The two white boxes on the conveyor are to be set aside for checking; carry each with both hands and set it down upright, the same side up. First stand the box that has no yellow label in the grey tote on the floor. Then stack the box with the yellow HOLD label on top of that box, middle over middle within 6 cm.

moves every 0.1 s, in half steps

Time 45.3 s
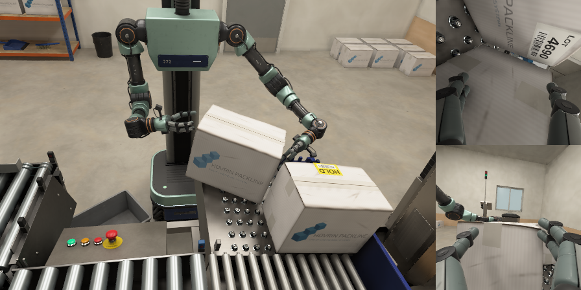C538 R484666497598478501499487401100t500440645i512558646m488558647e416692574 L583701486429522433511410458126t500575645i512426647m488425646e583668590

R497498501 L496496501499500497500m500502501
R492498500 L489494503497504491500
R485498500 L486492504495508484500
R480498498m500501499 L484492503493508481500
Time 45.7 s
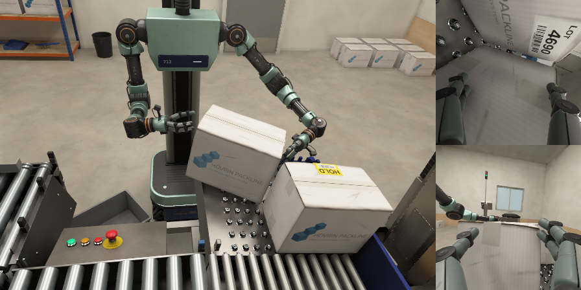C538 R482666497598478502499487401100t500440645i512558646m488558647e415692574 L581700486428526436502408461126t500575645i512426647m488426647e583668591

R482498498 L486492506494504486500
R490498497500502500500 L490494513498496493500
R498498493501502503500 L493496523501490498500
R503500490501504504500 L494498532502484501500m500502501
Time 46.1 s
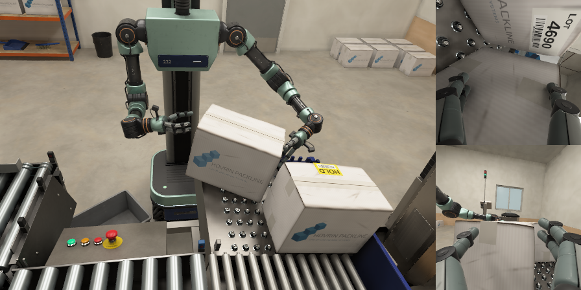C538 R481666495598479501498487401100t500440645i512558646m488558647e413692573 L580700489432530433498408462126t500575645i512426647m488426646e586666598

R505500485499504504500 L493496536504480501500
R504500480498506506500 L489496541503476503500
R505502476500506506500 L488496540503476503500
R505502476500508506500 L486496538502478501500
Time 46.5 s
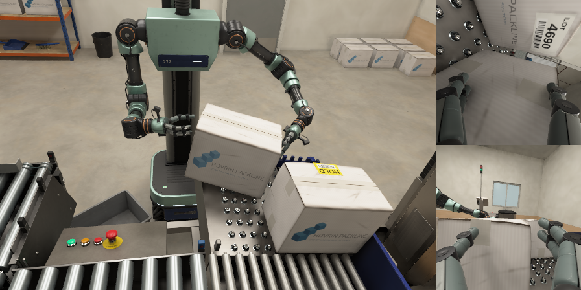C538 R482667490599483497495487401100t500440645i512558646m488558646e414692570 L578700497444531423505409459126t500575645i512426647m488426647e592656613

R505500478500506506500 L487496529502482501500
R502500486501504504500 L489496522501488503500
R501500490501504503500 L494498513501492503500
hold
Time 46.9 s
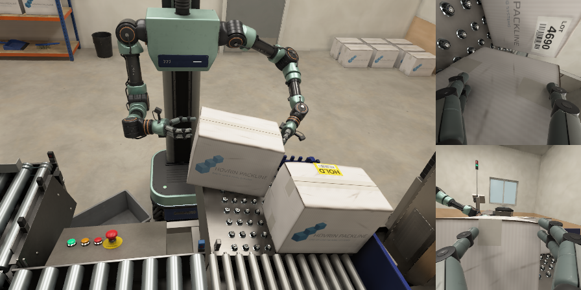C538 R483667487599486493492487401100t500440645i512558646m488558646e415691568 L577700500451532419509409459126t500575645i512426647m488427647e596646618

L497496503
Lm500501500
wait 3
R497498503
Lm500500501
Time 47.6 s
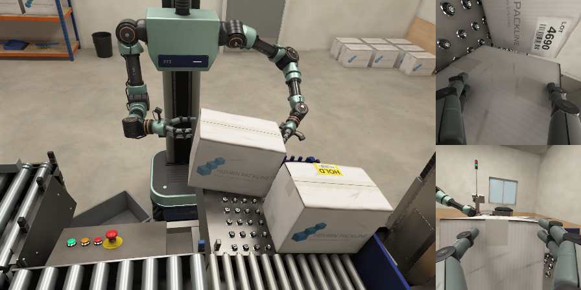C538 R483667487599486493492487401100t500440645i512558646m488558646e415692568 L577700500451532419509409459126t500575646i512426647m488427647e596645618

Lm500500501
Lm500501500
Lm500501500
hold
R506498502
R516500503
